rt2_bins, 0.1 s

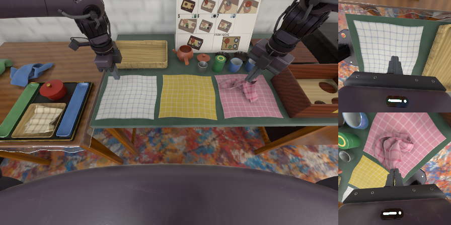R 486 -306 876, 4 9 -100, -74 -66 -9, 2. L 530 217 841, 0 0 -100, 100 -1 0, 0. Base. Head 0 60. Camera 122 -1 1249, 50 0 -87, 0 -100 0

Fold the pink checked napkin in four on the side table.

0 128 128 131 129 127 127 247 128 128 128 128 128 128 255 128 128 128 128 128
